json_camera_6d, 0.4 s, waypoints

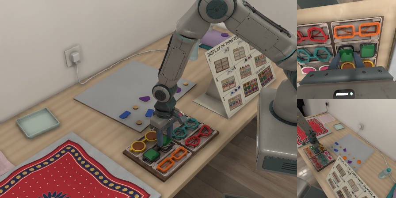R 61 149 1289, 2 81 59, -69 44 -58, 42. Base. Camera 1719, -2 -81 -59
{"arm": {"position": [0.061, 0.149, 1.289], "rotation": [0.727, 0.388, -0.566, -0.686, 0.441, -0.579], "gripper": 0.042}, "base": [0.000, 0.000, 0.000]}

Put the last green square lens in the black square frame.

{"arm": {"position": [0.063, 0.159, 1.294], "rotation": [0.727, 0.388, -0.566, -0.686, 0.441, -0.579], "gripper": 0.033}, "base": [0.000, 0.000, 0.000]}
